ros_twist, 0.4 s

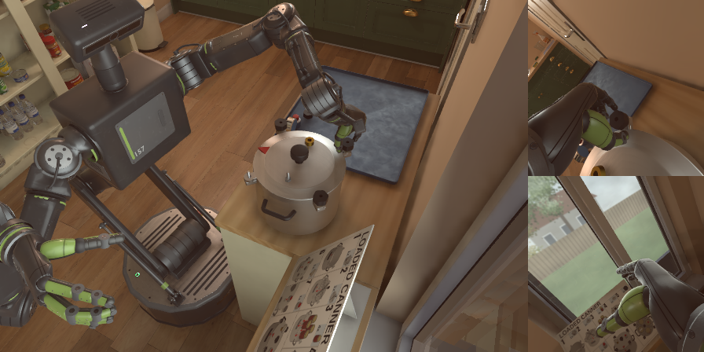R 477 -342 412, 69 68 -25, 72 -66 20, 96, tips 15 -12 123, 21 106 124, 4 106 125, -13 107 122, -28 104 102. L 550 276 193, 0 0 -100, -26 -97 0, 27, tips 15 -18 124, 15 -76 125, 6 -43 74, -10 -40 66, -21 -39 59. Base. Camera 815 -396 898, -41 50 -77, 80 60 -4

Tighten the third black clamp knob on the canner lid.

right_twist: {linear: {x: -0.001, y: 0.001, z: 0.001}, angular: {x: 0.00, y: 0.00, z: 0.00}}
right_gripper: {position: 0.096}
right_thumb: {thumb_x: 0.000, thumb_y: 0.000, thumb_z: 0.000}
right_index: {index_x: 0.000, index_y: 0.000, index_z: 0.000}
right_middle: {middle_x: 0.000, middle_y: 0.000, middle_z: 0.000}
right_ring: {ring_x: 0.000, ring_y: 0.000, ring_z: 0.000}
right_little: {little_x: 0.000, little_y: 0.000, little_z: 0.000}
left_twist: {linear: {x: -0.002, y: 0.000, z: 0.002}, angular: {x: 0.01, y: 0.01, z: 0.14}}
left_gripper: {position: 0.027}
left_thumb: {thumb_x: 0.000, thumb_y: 0.000, thumb_z: 0.000}
left_index: {index_x: 0.000, index_y: 0.000, index_z: 0.000}
left_middle: {middle_x: 0.000, middle_y: 0.000, middle_z: 0.000}
left_ring: {ring_x: 0.000, ring_y: 0.000, ring_z: 0.000}
left_little: {little_x: 0.000, little_y: 0.000, little_z: 0.000}
cmd_vel: {linear: {x: 0.000, y: 0.000}, angular: {z: 0.000}}
